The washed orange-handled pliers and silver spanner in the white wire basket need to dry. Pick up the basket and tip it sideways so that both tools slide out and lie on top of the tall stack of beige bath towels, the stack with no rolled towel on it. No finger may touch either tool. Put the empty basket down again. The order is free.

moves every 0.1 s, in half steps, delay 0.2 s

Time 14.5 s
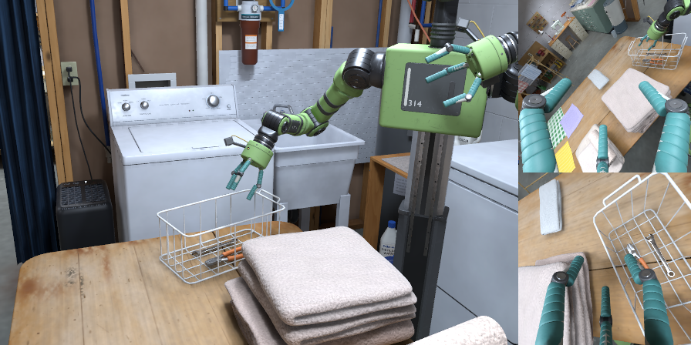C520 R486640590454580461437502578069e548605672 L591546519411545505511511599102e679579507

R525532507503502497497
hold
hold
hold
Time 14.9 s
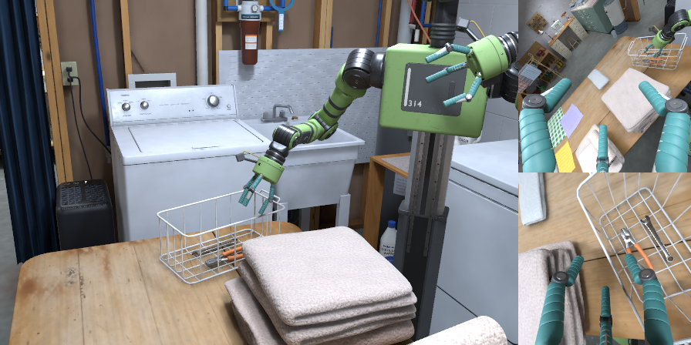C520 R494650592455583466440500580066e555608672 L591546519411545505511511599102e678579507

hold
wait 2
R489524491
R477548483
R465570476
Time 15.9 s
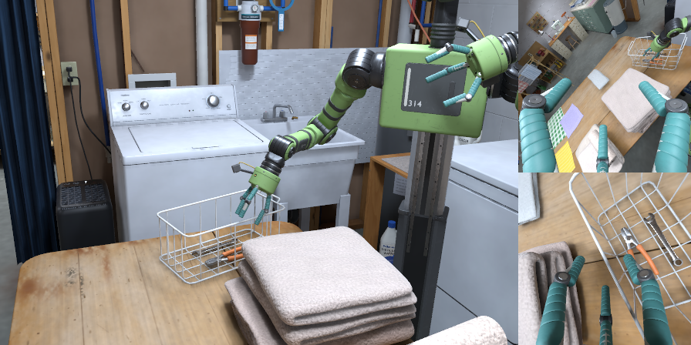C520 R490659589455583466440500580065e553611668 L591546519411545505511511599102e678579507

R479540484
R487526490
hold
hold
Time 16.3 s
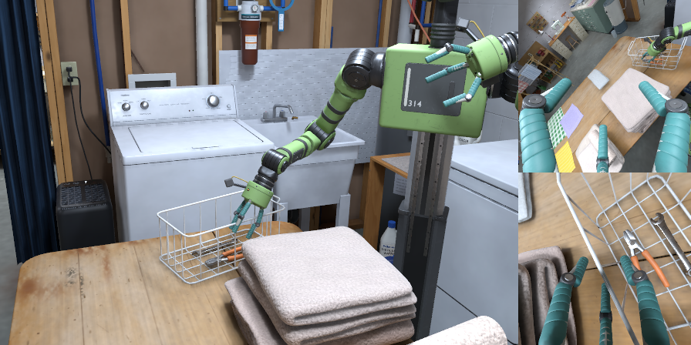C520 R486669586455583466440500580056e551614662 L591546519411545505511511599102e678579507

R500502500500500500460
R500500500500500500460
R500500500500500500460
R500500500500502500460
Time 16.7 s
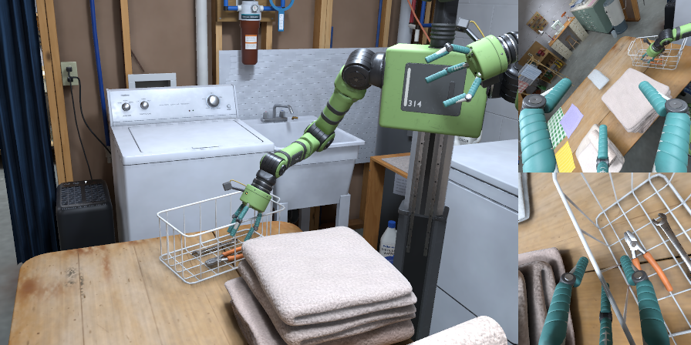C520 R485670585455583466440500580055e551615661 L591546519411545505511511599102e678579507

hold
hold
R501498498500500500500
R501494498
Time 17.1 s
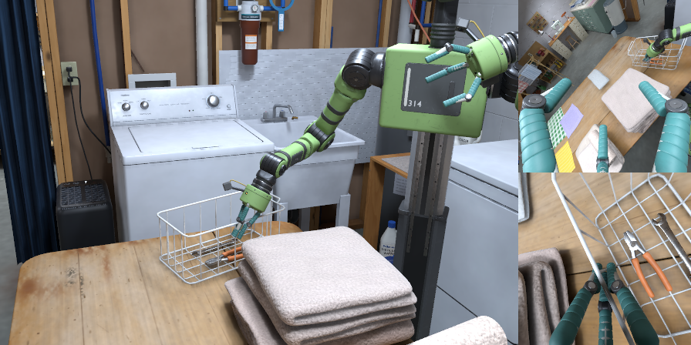C520 R485670586455583467440500580009e551615661 L591546519411545505511511599102e678579507

R501488498
R501474498
R500456500
R500434500
R498422504
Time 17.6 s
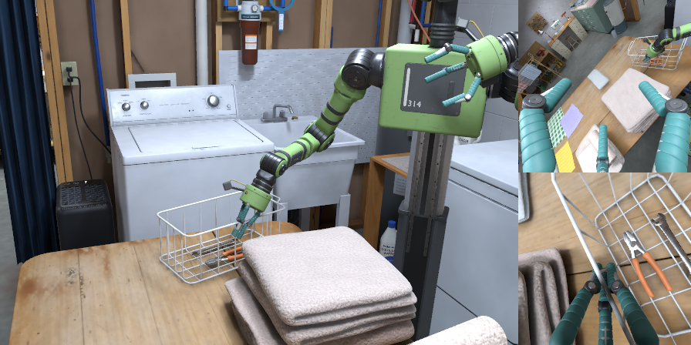C520 R485670585455583467440500580009e551615661 L590546519411545505511511599102e678579507

R501430503
R502454501e486488507
R502476501
hold
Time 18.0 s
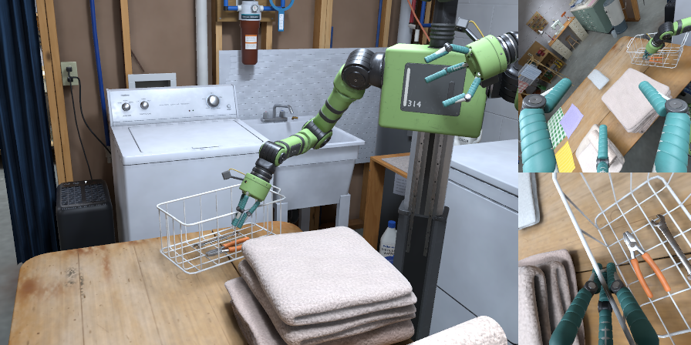C520 R485660585456583465440502580009e549613663 L591546519411545505511511599102e678579507

hold
hold
R503458497500498500500
R507420494495494496500
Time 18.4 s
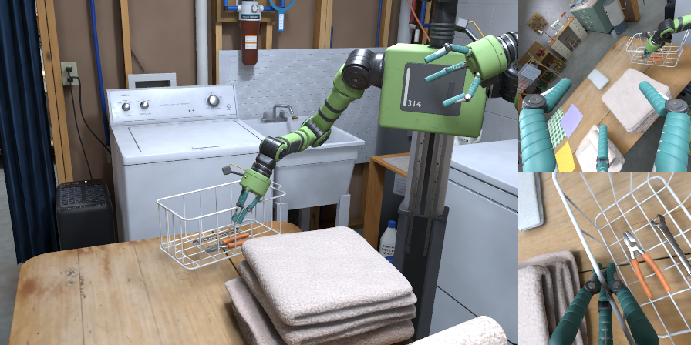C520 R485658585456583465440502580009e548612664 L590546519411545505511511599102e678579507

R509378489491490491500
R513356486487486490500
R515344481482486487500
R517338477480484487500e448462508
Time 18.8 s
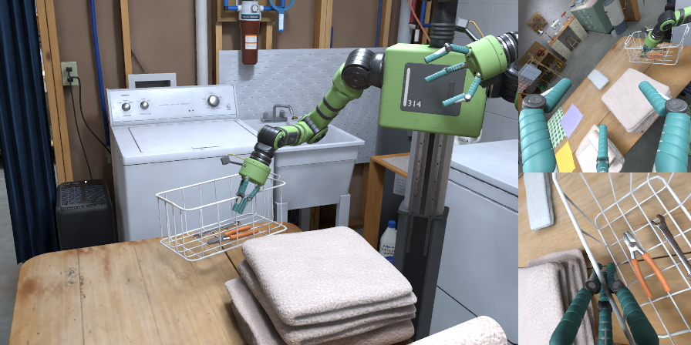C520 R485647584461583460438508578009e545609665 L590546519411545505511511599102e678579507

R521338472477484483500e444462499
R524336467476482480500e438464487
R527338459473482477500e432466476
R531342455470482474500e431468467
